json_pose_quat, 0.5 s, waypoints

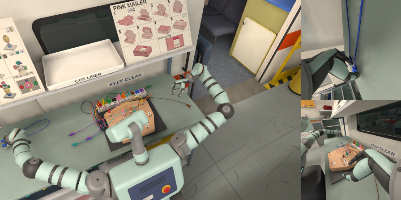R 432 -361 199, -51 57 -64, 74 67 0, 16, tips 13 19 104, 13 59 105, 5 37 62. L 695 678 12, -7 72 -69, -100 -10 0, 16, tips 13 -19 104, 13 -59 105, 6 -37 62. Base. Camera -223 124 1096, 58 -28 -76, -45 -89 -2
{"right": {"position": [0.432, -0.361, 0.199], "rotation": [0.386, -0.367, -0.829, -0.171], "gripper": 0.016, "thumb": [0.013, 0.019, 0.104], "index": [0.013, 0.059, 0.105], "middle": [0.005, 0.037, 0.062]}, "left": {"position": [0.695, 0.678, 0.012], "rotation": [0.263, -0.682, 0.618, 0.291], "gripper": 0.016, "thumb": [0.013, -0.019, 0.104], "index": [0.013, -0.059, 0.105], "middle": [0.006, -0.037, 0.062]}, "base": [0.000, 0.000, 0.000]}

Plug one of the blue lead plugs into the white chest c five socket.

{"right": {"index": [0.013, 0.060, 0.105]}, "left": {"position": [0.696, 0.678, 0.013], "gripper": 0.010, "thumb": [0.013, -0.024, 0.104], "index": [0.013, -0.053, 0.105]}}
